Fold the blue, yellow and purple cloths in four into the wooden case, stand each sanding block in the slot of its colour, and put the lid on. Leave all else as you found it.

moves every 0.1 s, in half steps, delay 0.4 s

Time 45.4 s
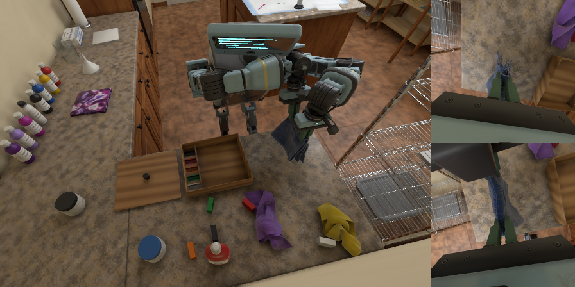C555 R571664395507593464402500480009e491624403 L577666368501600496402500480009e623633426

hold
hold
hold
R501516508 L498518506497500500500
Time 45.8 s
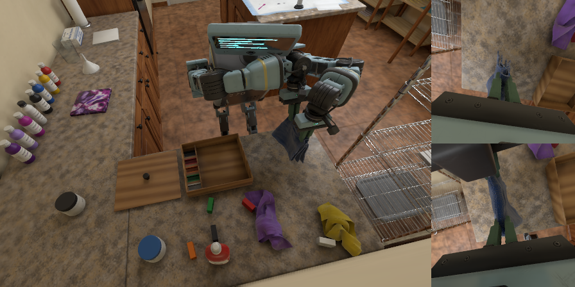C555 R571664395507593464402500480009e491624403 L577666368501600496402500480009e623633426

R502530514498500499500 L497532510
R503522510 L498524506
R500506503 L499508502497500500500
hold
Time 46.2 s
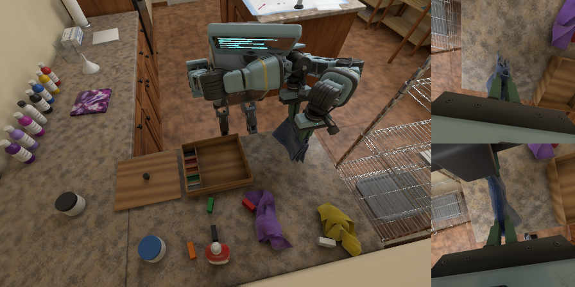C555 R571664395507593464402500480009e491624403 L577666368501600496402500480009e623634426

R499500502
hold
hold
R500500500502500501500 B500496500
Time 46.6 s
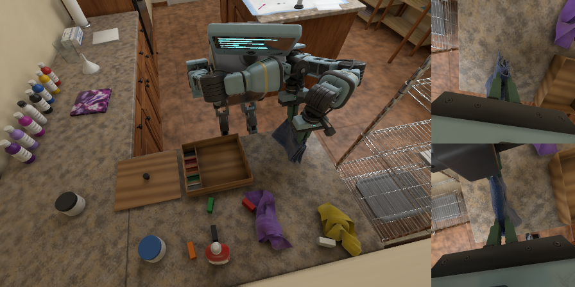C555 R571668396508592463402501480009e491625402 L576670369501600495402500480009e626636427

B500491500
B500486500
B500482500
B500478500
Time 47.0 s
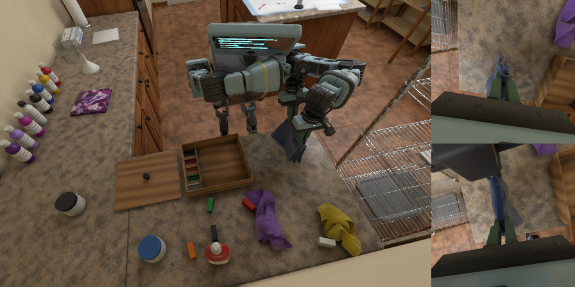C555 R571669396508593463402500480009e491625402 L576670369501600495402500480009e626636427

L498500499497500498500 B500475500
B500472500
B500469500
B500466500
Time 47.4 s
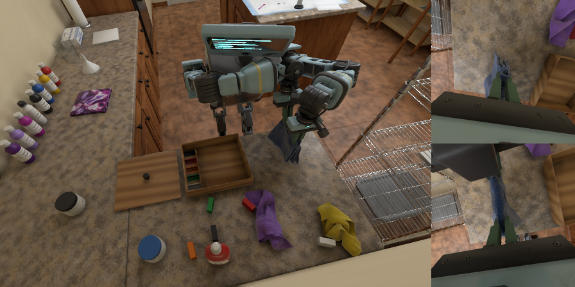C555 R563669395507593463402500481009e483625400 L568670368500600495402499480009e618636425

B500464500
B500464500
B500464500
B499464500
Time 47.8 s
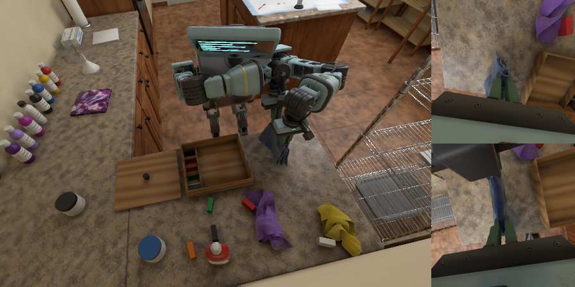C555 R552669392508592463402500481009e473625399 L557670366501600495402500481009e609636423

B499465500
B500467500
B500468500
B500471500
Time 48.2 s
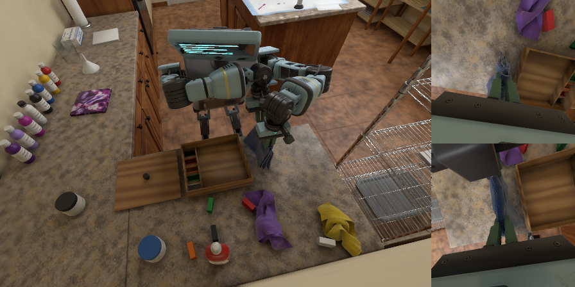C555 R536669389508592463402501481009e457625395 L541670362501600495402500481009e593636420

B500474500
B500478500
L503500500497500500500 B500482500
B500486500
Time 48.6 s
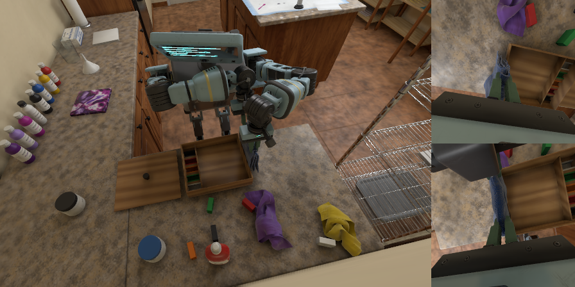C555 R521669386508592463402501481009e442625393 L526670360501600495402500481009e578636417

B500491500
B500496500
hold
hold
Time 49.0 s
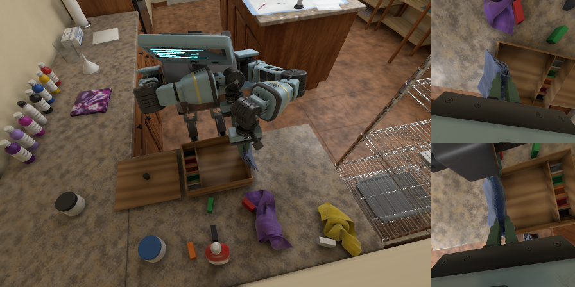C555 R512669385508592463402501480009e433625391 L517670358501600495402500480009e568636415

hold
hold
hold
R496504499503500500500 L494504498498500499500
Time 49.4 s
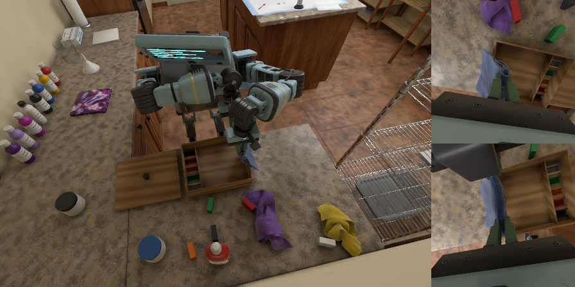C555 R510669384508592463402500480009e430625390 L516670357501600495402500480009e566636415

R490508497502500497500 L490508497498500496500
R481514496504500495500 L481514496499500494500
R474518495504500495500 L475518494500500493500
R474520495504500495500 L473518493499500492500
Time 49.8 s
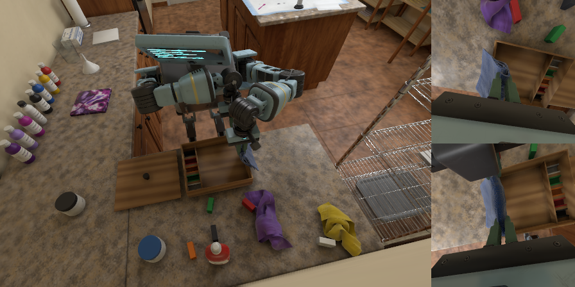C555 R510669384508592463402500481009e430625390 L516670357501600495402500480009e566636415

R475518494503500492500 L475518494499500492500
R475518494503500492500 L475518494500500493500
R474518495505500494500 L475518494500500493500
R474518495504500495500 L476518492502500491500
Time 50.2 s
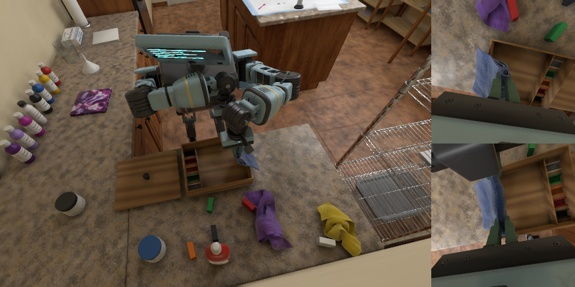C555 R506672383511592464402505481009e425627387 L511674356505600496402504481009e562636412

R475518494502500494500 L475518494502500491500
R475520497503500492500 L475520494500500493500
R475520497503500492500 L476520495502500494500
R476520495502500494500e462510494 L478520493503500492500
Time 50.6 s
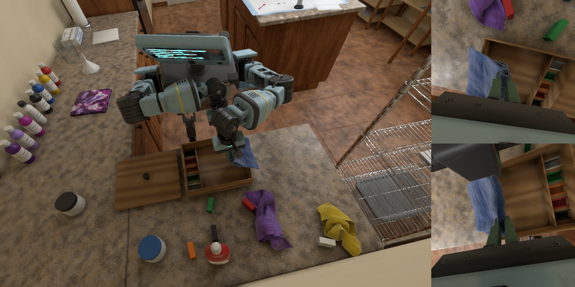C555 R499676382517592465402511481009e415631383 L505678355512599498403511480009e553638409

R476520495502500494500 L478520493502500491500
R475522497502500491500 L476522495502500491500
R477522498502500491500 L478522496502500494500
R478524496502500494500 L479524495502500494500
